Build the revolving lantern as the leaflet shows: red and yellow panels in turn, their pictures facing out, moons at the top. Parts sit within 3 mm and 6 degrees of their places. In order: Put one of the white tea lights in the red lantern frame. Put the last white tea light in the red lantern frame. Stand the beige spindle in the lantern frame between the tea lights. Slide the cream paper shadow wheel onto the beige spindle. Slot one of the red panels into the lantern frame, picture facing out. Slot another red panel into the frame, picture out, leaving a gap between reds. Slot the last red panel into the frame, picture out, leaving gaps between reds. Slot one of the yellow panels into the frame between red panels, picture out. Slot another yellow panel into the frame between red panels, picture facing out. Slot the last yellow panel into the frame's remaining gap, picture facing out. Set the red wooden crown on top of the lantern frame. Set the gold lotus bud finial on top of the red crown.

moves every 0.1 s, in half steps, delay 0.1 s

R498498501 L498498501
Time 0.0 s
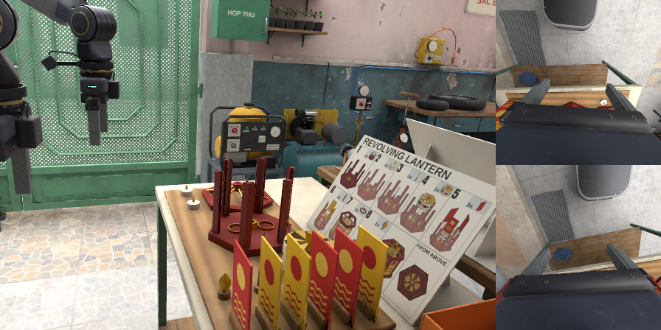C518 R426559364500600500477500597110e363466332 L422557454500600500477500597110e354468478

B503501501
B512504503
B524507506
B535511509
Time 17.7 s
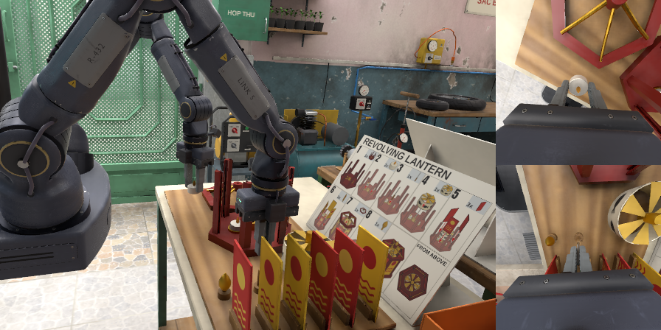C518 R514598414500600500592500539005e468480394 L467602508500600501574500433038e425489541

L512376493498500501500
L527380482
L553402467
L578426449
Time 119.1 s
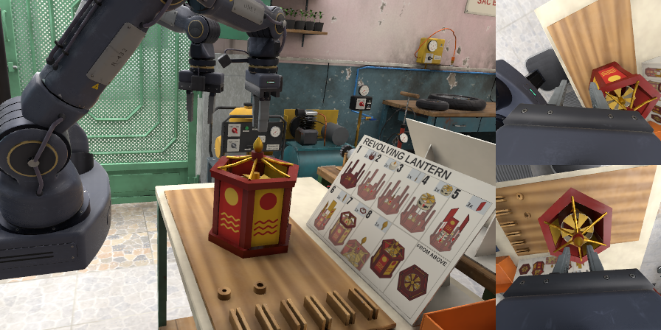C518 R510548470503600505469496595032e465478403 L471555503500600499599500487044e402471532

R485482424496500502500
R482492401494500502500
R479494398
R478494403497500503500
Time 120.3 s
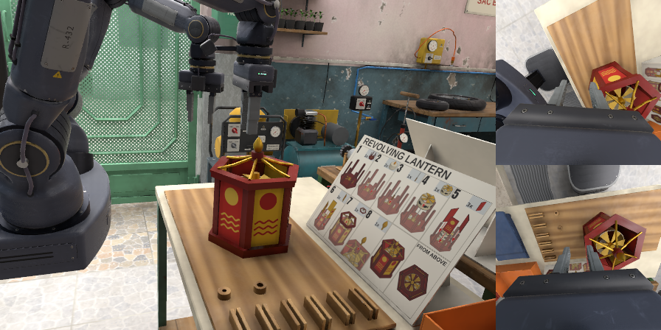C518 R503543437500600500469500595032e447469384 L471555503500600499599500487044e402471532

hold
hold
hold
hold
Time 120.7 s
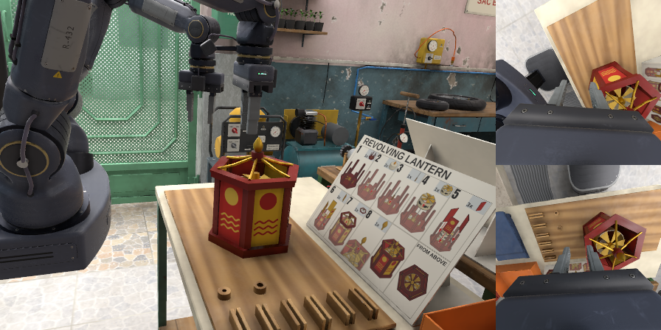C518 R503543437500600500469500595032e447469384 L471555503500600499599500487044e402471532

hold
hold
hold
hold
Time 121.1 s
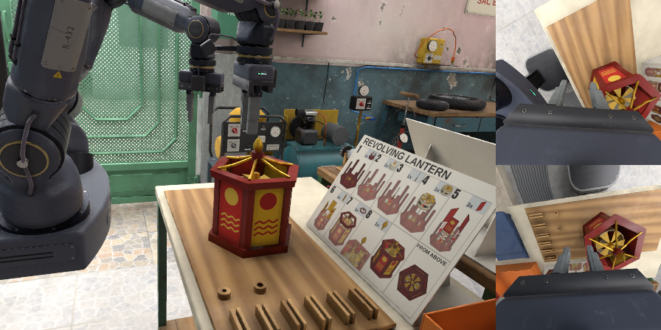C518 R503543437500600500469500595032e447469384 L471555503500600499599500487044e402471532

done
